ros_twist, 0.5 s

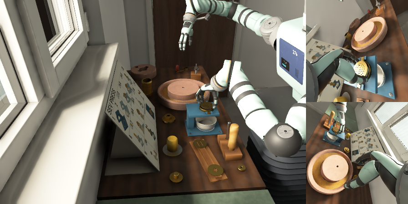R 489 -291 253, 0 0 -100, 56 83 0, 66, tips 13 0 105, 18 79 106, 4 78 106. L 449 44 118, 0 -1 -100, -65 76 0, 48, tips 13 -9 105, 18 -69 106, 4 -70 105. Base. Camera 668 903 661, 0 -86 -52, -100 3 -5

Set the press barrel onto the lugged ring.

right_twist: {linear: {x: 0.000, y: 0.000, z: 0.000}, angular: {x: 0.00, y: 0.00, z: 0.00}}
right_gripper: {position: 0.067}
right_thumb: {thumb_x: 0.000, thumb_y: 0.000, thumb_z: 0.000}
right_index: {index_x: 0.000, index_y: 0.000, index_z: 0.000}
right_middle: {middle_x: 0.000, middle_y: 0.000, middle_z: 0.000}
left_twist: {linear: {x: 0.001, y: 0.000, z: -0.001}, angular: {x: 0.00, y: 0.00, z: 0.00}}
left_gripper: {position: 0.058}
left_thumb: {thumb_x: 0.000, thumb_y: 0.011, thumb_z: 0.000}
left_index: {index_x: 0.000, index_y: -0.009, index_z: 0.000}
left_middle: {middle_x: 0.000, middle_y: -0.009, middle_z: 0.000}
cmd_vel: {linear: {x: 0.000, y: 0.000}, angular: {z: 0.000}}
